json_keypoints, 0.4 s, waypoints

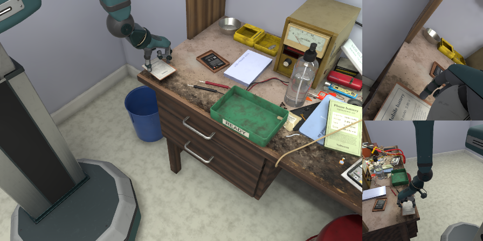R 167 482 45, -2 1 -100, 28 96 0, 41, tips 15 6 125, 16 79 125, 6 45 63. Camera 768 -56 685, -45 46 -76, 75 66 -5
{"arm": {"points": [169.1, 481.3, 165.1, 158.2, 452.9, 45.1, 175.2, 511.8, 45.3], "thumb": [15.4, 5.7, 125.1], "index": [15.6, 79.1, 125.2], "middle": [6.2, 44.9, 63.0]}}

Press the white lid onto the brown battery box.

{"arm": {"points": [241.6, 612.1, 170.4, 245.0, 588.0, 50.6, 255.5, 633.1, 50.8], "thumb": [16.1, 13.6, 125.3], "index": [16.3, 70.3, 124.2], "middle": [6.2, 44.9, 62.9]}}
